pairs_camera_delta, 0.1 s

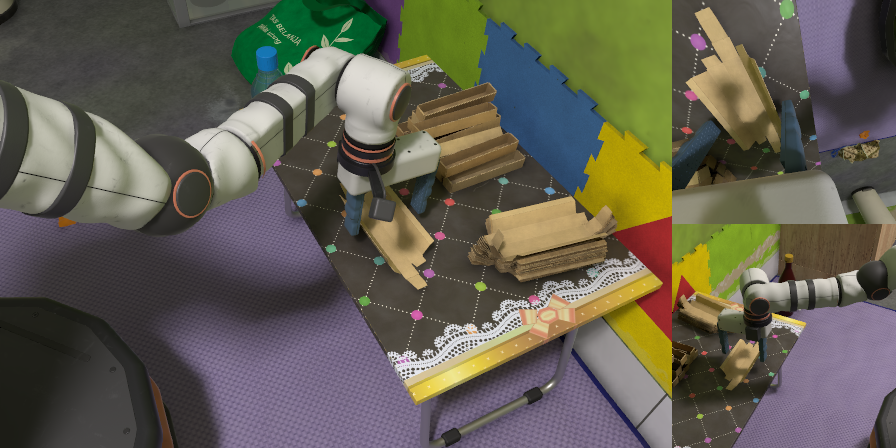R 27 -2 819, -8 69 72, -88 28 -37, 96. Camera 959, -1 -66 -75

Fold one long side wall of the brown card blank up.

position x=+1 y=+11 z=+13 rotation rx=-0.3 ry=-0.1 rz=+0.0 grip=-12
